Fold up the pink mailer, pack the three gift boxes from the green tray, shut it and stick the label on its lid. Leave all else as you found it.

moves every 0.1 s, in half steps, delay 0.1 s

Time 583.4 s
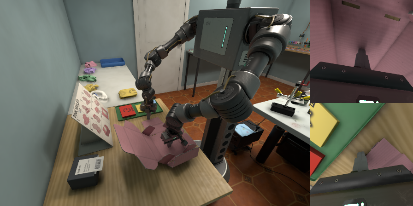C531 R488660462498600503598502479000e497562512 L521660397491598519410501456000e561555348

R506466477474480490500
R506468472464468487500
R507476469456458486500e485488569
R508484467453452489500
R513492464451450495500
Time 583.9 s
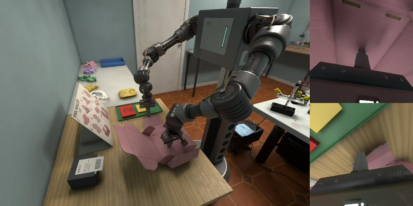C531 R489653459510597478599491505000e493559526 L521660397491598518410500456000e561555348

R519500466451452499500
R522510470453458500500
R521516472458468498500
R513518477471482498500
R509514480482492496500 L499514502500500500500
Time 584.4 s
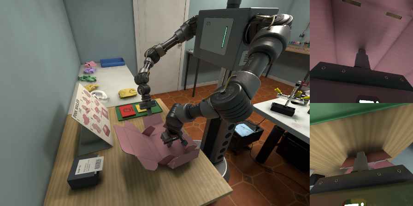C531 R494654451524582449591499542000e495562535 L521660397491598519410500456000e561555348

R511500483
R512488479501500498500
R515468469504500501500
R520452458506500502500
R518446457509500503500
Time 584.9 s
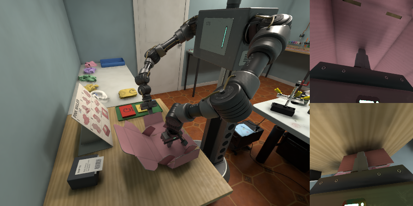C531 R497650447525580446590501543000e496563535 L521660397491598518410500456000e561555348

R520450452509500503500
R524458445509500503500
R526466441511500504500e489478436
R526476439513500505500
R526486441511500506500
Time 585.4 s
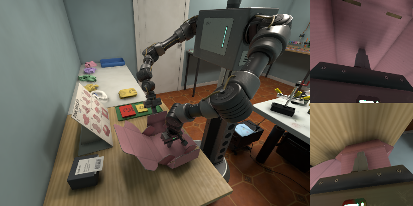C531 R503638433522586454590500543000e492558525 L521660397491598518410500456000e561555348

R522498444509500505500
R520504452509500503500
R516506461508500503500
R512504473506500502500
R506502483
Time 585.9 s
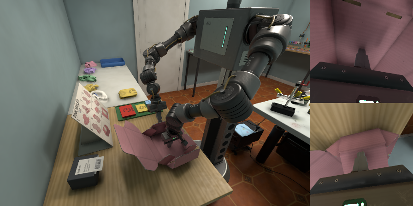C531 R509638421519590461590500543000e494556507 L521660397491598518410500456000e561555348

hold
hold
hold
R489492513504500501500
R480478531508500503500
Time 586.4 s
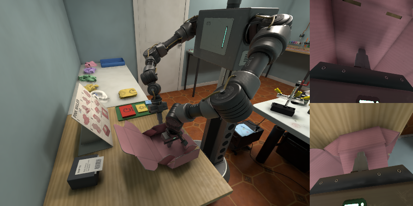C531 R509638420518591462590500543000e495556505 L521660397491598518410500456000e561555348

R467458556514500507500
R462442569522500510540
R466438541526500510540e474430478
R473450499527500508540
R470494453525500501540
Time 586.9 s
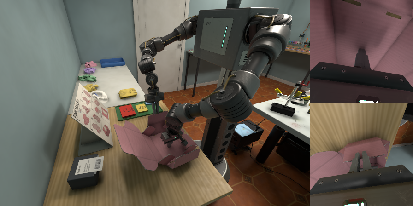C531 R502625432511597477590500543016e489545507 L521660397491598518410500456000e561555348

R467540428520500497540e547480370
R480560439512500496540
R492554463504500499540
R500538487500500500540
R499516497497500501529
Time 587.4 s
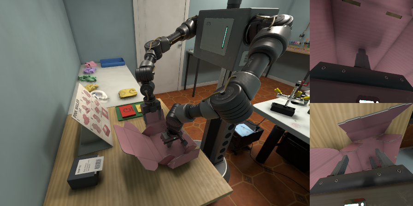C531 R498634419513599489590493543088e498541482 L520660397491598518410500456000e561555348

R498504499
R497502497500500500500
hold
hold
R496514499505498493500
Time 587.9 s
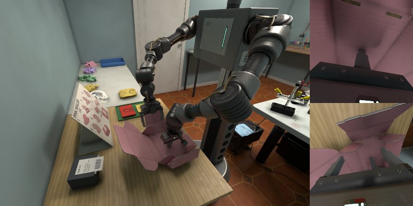C531 R498635419513599489590493543110e499542482 L520660397491598518410500456000e561555348

R496526499507498486500
R498534499509500482500
R497526497507500486500
R504512499
R511500504499500502500
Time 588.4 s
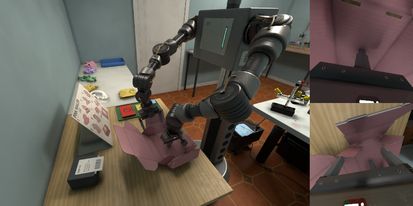C531 R497640419524597494588481543110e510544469 L520660397491598518410500456000e561555348

R522500516496500505500
R531498520
R537500522
R542504520504500495500
R542508520506500489500
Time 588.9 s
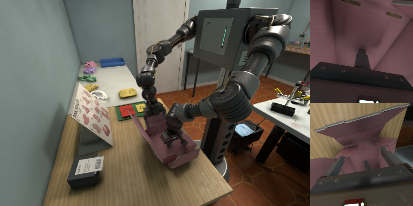C531 R505640423521597493589484544110e502547481 L520660397491598518410500456000e561555348

R536512517505502485500
R523516513501500496500
R512518509496500511500
R504518506495500515500
R503514503497500509500
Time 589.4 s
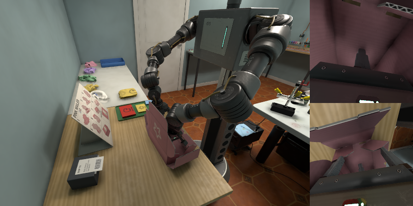C531 R512642426520598492589486543110e500551486 L520660397491598518410500456000e561555348

R499510502499500504500
R494510498500500500491
R487512495
R481512493499502502478
R481514493498502506500
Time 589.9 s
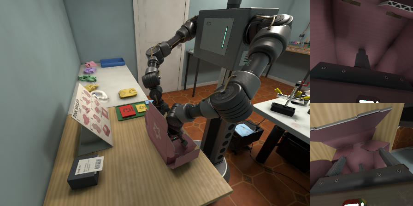C531 R511642425518598491589488544094e500551487 L520660397491598518410500456000e561555348

R482514491495500509486 L502512501
R482518491493500514500 L503500497
R483518494491500518487 L505482491e504482484
R489522496494500517500 L508452479503494499500e510462465
R494520498497500509496 L511426470503488499500
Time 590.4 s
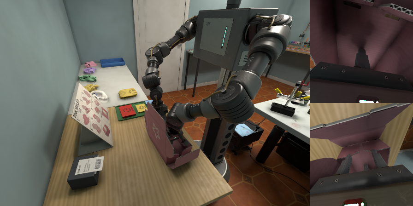C531 R507643423508599486590499544060e500552489 L521658396491598519410500456000e561554347

R499524502499500504500 L516414463501478496500
R499524502 L517412459503470492520
R499524502 L516418455505462493500
L520426452505456493500
L523438449505450493500e546458457
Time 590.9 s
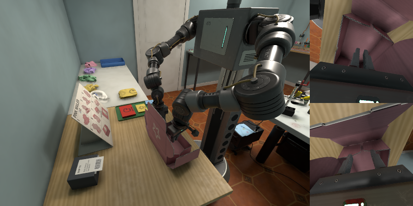C531 R507644423505599485590502544054e500552489 L526636385490598519425505434019e569541333

L522448446504446495500e549462460
L522460444506444496500e556470463
L523468442508444496500
L526478439511444498500
L530486436514444497500
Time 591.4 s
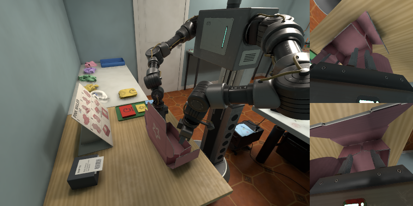C531 R507644423505599485590502544054e500553489 L533623371484597517465511407020e584532323

L529494432516444497500
L527504431518446498500
L525518430522448499500
L520532433526450499500
L510552438532456501500
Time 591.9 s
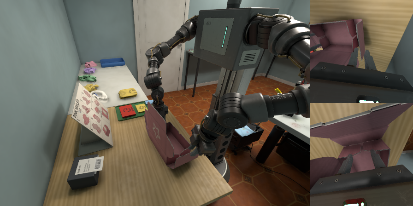C531 R507644423505599485590502544054e500553489 L541624354476594523514527405020e606529316

L501568445533462502500
L492576469529472502500
L482576496523480502500e482544515
L480562520512490502500
L481544529
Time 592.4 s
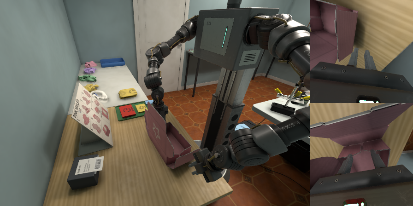C531 R507644423505599485590502544054e500553489 L540641346466586538538550422020e611538318

L486524520
hold
L496502499
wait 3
L496502501
hold
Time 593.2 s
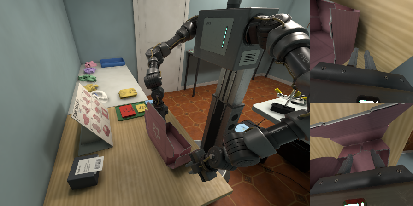C531 R507644423505599485590502544054e500553489 L539645350466586538538550422020e607542320

hold
hold
L498506499491500495540
L495506507484498492540
L484496532488498493540
